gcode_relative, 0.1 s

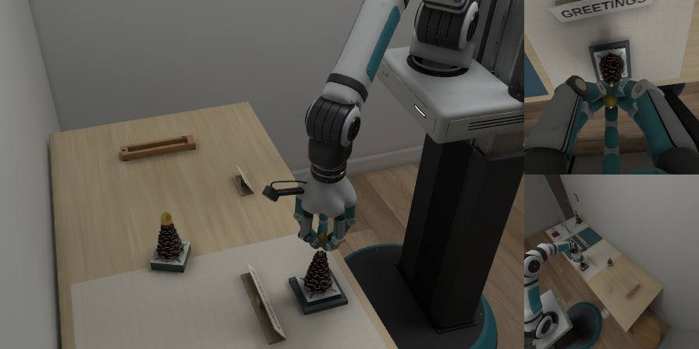R 479 385 152, 0 0 -100, -86 -51 0, 16, tips 0 -16 145, 13 -4 146, 9 12 146, -10 14 146, -16 -6 146. Base. Camera 785 1111 891, -20 -77 -60, -97 25 0

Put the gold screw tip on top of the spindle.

G91 G1 X0.6 Y0.3 Z-5.2 A0.0 B0.0 C0.0 S1.0
